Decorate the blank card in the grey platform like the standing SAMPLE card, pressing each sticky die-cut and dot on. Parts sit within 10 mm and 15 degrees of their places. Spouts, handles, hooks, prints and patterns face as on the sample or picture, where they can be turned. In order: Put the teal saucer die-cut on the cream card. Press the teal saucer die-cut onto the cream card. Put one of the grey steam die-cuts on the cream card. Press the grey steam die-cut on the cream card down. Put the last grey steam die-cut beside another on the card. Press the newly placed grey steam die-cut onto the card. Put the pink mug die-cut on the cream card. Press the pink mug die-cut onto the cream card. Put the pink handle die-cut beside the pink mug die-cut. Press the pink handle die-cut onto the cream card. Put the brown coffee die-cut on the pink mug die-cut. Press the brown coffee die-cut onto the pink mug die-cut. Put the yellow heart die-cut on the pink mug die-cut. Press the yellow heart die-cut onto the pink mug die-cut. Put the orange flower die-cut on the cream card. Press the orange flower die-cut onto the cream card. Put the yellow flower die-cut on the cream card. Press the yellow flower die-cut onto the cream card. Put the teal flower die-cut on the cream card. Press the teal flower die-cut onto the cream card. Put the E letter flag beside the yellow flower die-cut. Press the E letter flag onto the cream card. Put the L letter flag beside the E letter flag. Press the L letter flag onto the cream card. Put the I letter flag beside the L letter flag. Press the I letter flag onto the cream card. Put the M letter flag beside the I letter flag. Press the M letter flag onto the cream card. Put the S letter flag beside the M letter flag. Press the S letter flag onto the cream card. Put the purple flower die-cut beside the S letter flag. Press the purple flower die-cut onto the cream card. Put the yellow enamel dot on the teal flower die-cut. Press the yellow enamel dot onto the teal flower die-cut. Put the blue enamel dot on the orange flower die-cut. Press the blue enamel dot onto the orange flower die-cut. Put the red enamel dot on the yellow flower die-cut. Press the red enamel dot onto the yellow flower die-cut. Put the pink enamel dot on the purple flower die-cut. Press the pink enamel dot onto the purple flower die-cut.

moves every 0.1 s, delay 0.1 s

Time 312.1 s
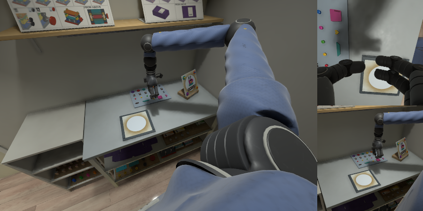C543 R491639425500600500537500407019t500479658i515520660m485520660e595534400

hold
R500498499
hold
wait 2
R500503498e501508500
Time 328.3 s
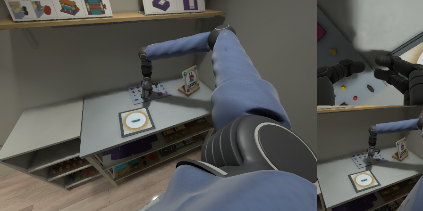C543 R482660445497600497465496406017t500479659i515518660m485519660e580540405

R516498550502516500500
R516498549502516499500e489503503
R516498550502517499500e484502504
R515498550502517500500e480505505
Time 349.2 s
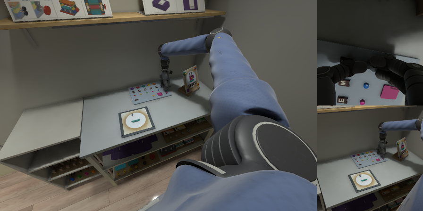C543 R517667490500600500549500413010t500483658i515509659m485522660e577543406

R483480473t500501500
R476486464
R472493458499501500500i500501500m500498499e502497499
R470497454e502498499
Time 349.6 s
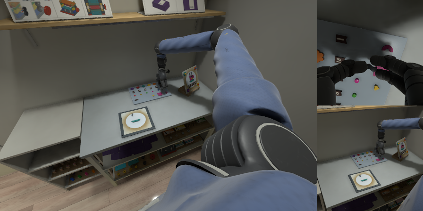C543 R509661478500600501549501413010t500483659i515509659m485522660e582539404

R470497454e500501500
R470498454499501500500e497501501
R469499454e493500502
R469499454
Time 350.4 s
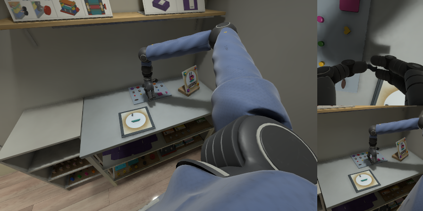C543 R483660439500600501547500412010t500483659i515510659m485522660e580538405

R470498455e482498504
R470499455e478502505
R471500457499501500500e477502505
R474503461e476501504
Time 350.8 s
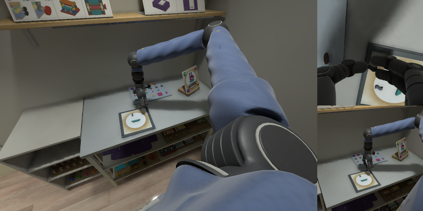C543 R469660420500600501546501411010t500483659i515510659m485522660e571537407

R478506466
R484509476
R491512485
R496507493
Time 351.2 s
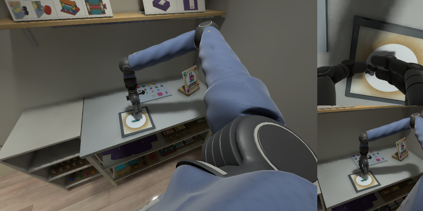C543 R461664407501600501546500411010t500483659i515510659m485522660e562537408

R499501497
hold
hold
R500503499
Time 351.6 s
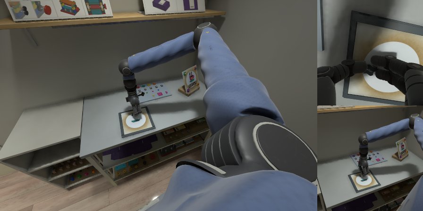C543 R460665406500600500546500411010t500483659i515510659m485522660e560538409

R500507499
R500508499
R499507499500501501500
R500505498
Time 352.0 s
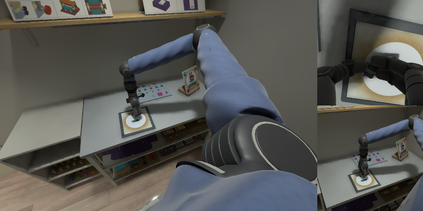C543 R460669406500600500545500411010t500483659i515510659m485522660e560540409

R500502498
R500500499t500500499m500499500
Rt500499500i500501500m500501500
Rt500498500i500503500m500503500
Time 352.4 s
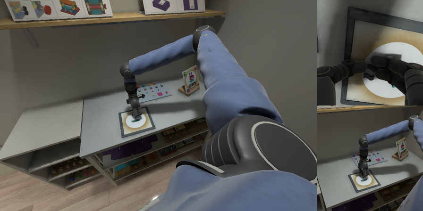C543 R460670406500600500545500411011t500483659i515510659m485522660e560541409

Rt500496500i500505500m500504500
Rt500495500i500510500
Rt500496500m500499500
Ri500506501m500497500
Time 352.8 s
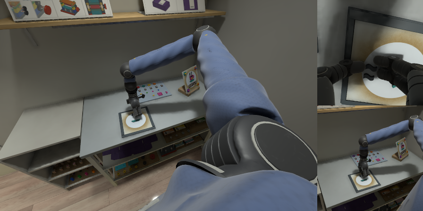C543 R460670406500600500545500411021t500478659i515517659m485525660e560541409

hold
Rm500498500
Ri500501500
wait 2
R500494498
R500489497
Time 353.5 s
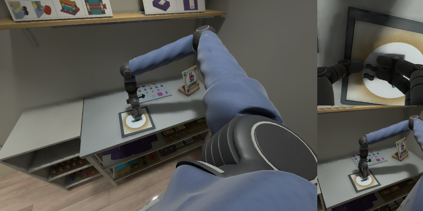C543 R460670406500600500545500411023t500477659i515521660m485522660e560541409

R501491489498500498500
R502496481496500497500
R501501485
R500505494
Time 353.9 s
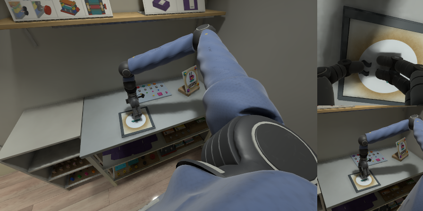C543 R461667402502600497545497411023t500477659i515522660m485522660e559540409

R500506498499500500500e499503501
R500505499e497502500
R500503499
hold
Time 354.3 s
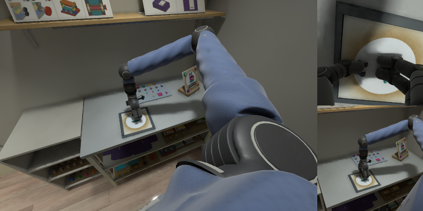C543 R461670401502600496545495411022t500478657i515522660m485522660e558541409

hold
R502492500500501500500
R504483503500504500500t500493503i500505500m500504500
R508478510500510500500t500486502i500512500m500512500
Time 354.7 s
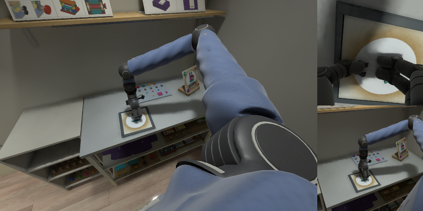C543 R461668402502600496544496410022t500477658i515522660m485522660e559540409

R512478517500515500500t500489501
R516484522500517500500
R517491525500518499500t500499499e519498497
R518495526501518499500
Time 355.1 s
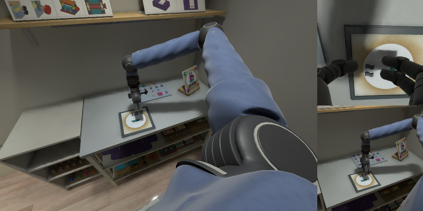C543 R466660409500600496526496403045t500465660i515533660m485533660e568538408

R518496526501518500500t500500499
R519498526501518500500
R519499526501518499500
R518499527501518499500
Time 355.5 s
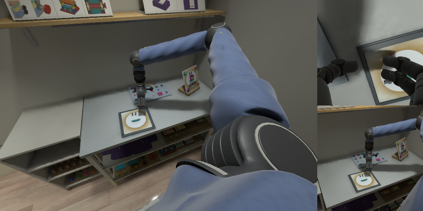C543 R474659421499600496498496400046t500465659i515533660m485534660e576539406

R517498526502518500500e513502497
R518498526502518500500
R518498526501518500500
R518499526501518499500
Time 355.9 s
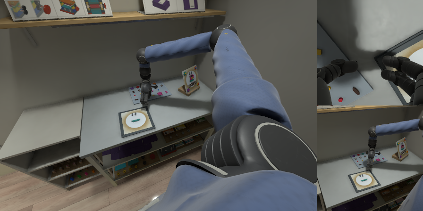C543 R482659433499600497471497404046t500465659i515533660m485534660e582540405

R518498526501518499500
R518498526501518499500
R518498526501518499500e505502499
R518498526501518499500e504500499
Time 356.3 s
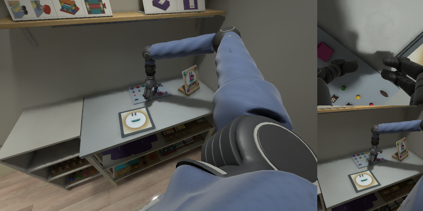C543 R490659445499600498446497416046t500465659i515533660m485534660e586542404

R518498526502518499500
R518499526502518499500
R518500526501518500500
R518503526501518500500
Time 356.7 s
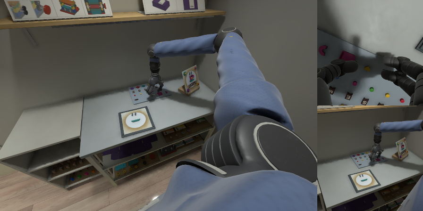C543 R498660458499600499425499434046t500465659i515533660m485534660e587543403

R517505524501517499500
R513509518501515499500
R508512512501513499500
R504508505
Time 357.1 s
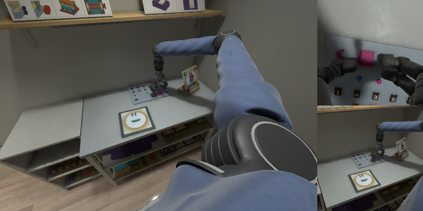C543 R505663468500600499411499455046t500465659i515533660m485534660e587545403

R501501500501502500500
hold
hold
hold
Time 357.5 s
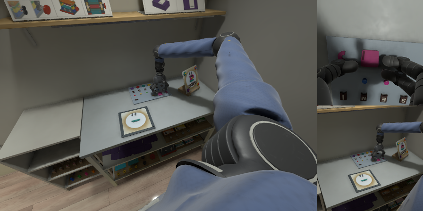C543 R506665470500600500408500462046t500465659i515533660m485534660e587547404

hold
R499504498500501500500e494501502
R499508497
R499509497
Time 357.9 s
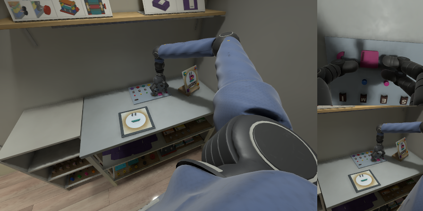C543 R506667470500600500407500462046t500465659i515533660m485534660e587547404

R500509497
R500506498
R499503499
hold
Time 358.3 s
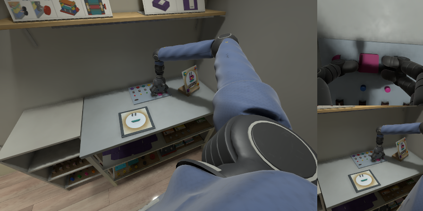C543 R506671469500600500407500462046t500465659i515533660m485533660e586549404

hold
Rt500503500i500496500m500496500
Ri500495500
Rt500498500m500495500
Ri500495500m500496500
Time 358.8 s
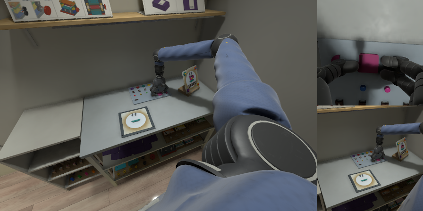C543 R506671469500600500407500462042t500466659i515530660m485531660e586549404

Rt500504499i500498500m500499500
Rt500506499m500499500
hold
Rt500505500i500499500m500499500
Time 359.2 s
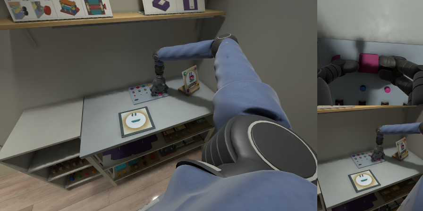C543 R506672469500600500407500462038t500467658i515527660m485528659e586549404

Rm500498500
hold
Rt500503499i500498499
R500498499
hold
R500497498t500503499m500496499
R500497498
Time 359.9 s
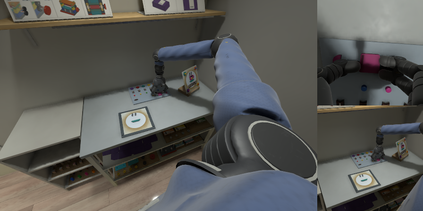C543 R506671469500600500407500462036t500469658i515527659m485528660e586549404

Ri500498500
Rt500504499
R500497499
hold
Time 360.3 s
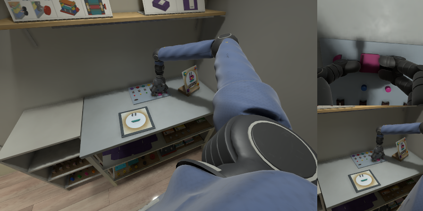C543 R506671469500600500407500462035t500470659i515526659m485528660e586549404

hold
Rt500504498i500498499
Rt500505498i500497499m500496499
R500497498i500496499m500495499
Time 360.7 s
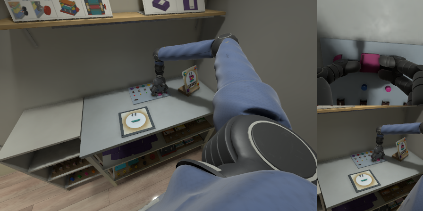C543 R506671469500600500407500462034t500470659i515526660m485527660e586549404

Rt500506497
R500496499t500507497i500495499m500494498
R500495499
R500495499t500508497i500494498m500493498
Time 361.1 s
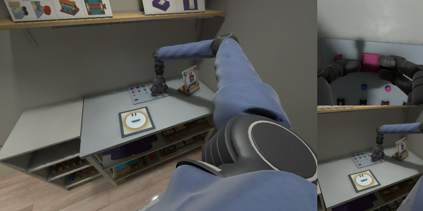C543 R506670469500600500407500462034t500470659i515526660m485527660e586549404

R500496498m500494498
Rt500504499i500497499m500497499
R500498499t500502500i500499500m500499500
Rt500501500
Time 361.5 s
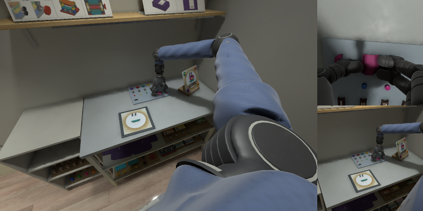C543 R506670469500600500407500462026t500475658i515523659m485523659e586548404

R500497498t500500499i500500501m500501500
R498489496t500500499
R496481493
R490478484t500501500i500499499
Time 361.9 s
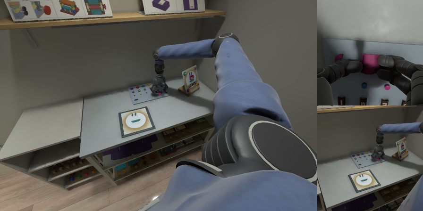C543 R505668469500600500407500462029t500473658i515524661m485525660e587548404

R484481474e498492500
R478486465
R474491460e492494502
R472496457e488491503
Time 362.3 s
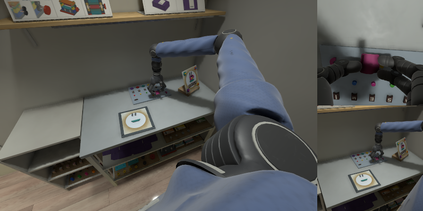C543 R499660459500600501407500462031t500472659i515524661m485526660e588544403

R471498456e488493503
R472499455e488498503
R472499455e485500504
R472498455499500500500
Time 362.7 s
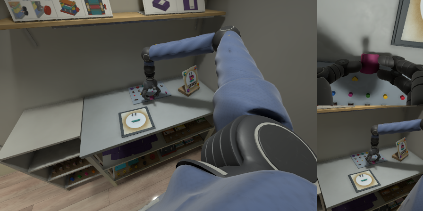C543 R487660440500600501407500462031t500472659i515525661m485526660e584540404

R472498455
R471499456
R472499456e477500505
R472499456500500500500e475498505
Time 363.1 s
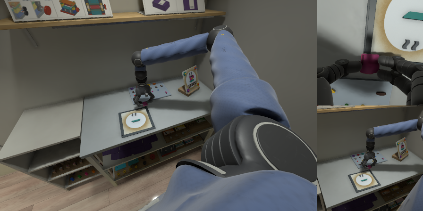C543 R474660421500600500407500462031t500472659i515525661m485526660e576541406

R473499457e475501505
R476502462e475503504
R479505468e476503503
R486510477e482508502
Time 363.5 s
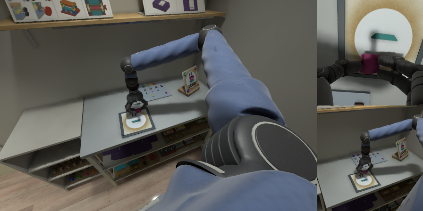C543 R463661403500600501407501463031t500472659i515525661m485526660e565540408

R491511485
R496508492
hold
hold
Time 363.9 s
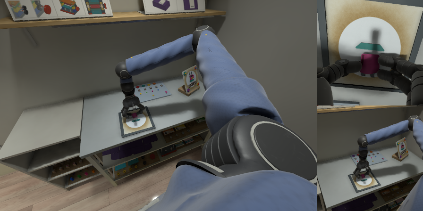C543 R459665396500600500407500463031t500472659i515525661m485526660e559542409

hold
R500503499
R500508499500501500500
R500509498
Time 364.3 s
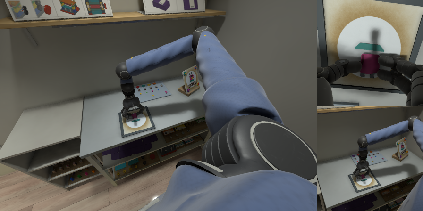C543 R458666396500600500407500463031t500472659i515525661m485526660e559542409

R500508498500500500500
R500506499
R500503499m500499500
Rt500501500i500499500
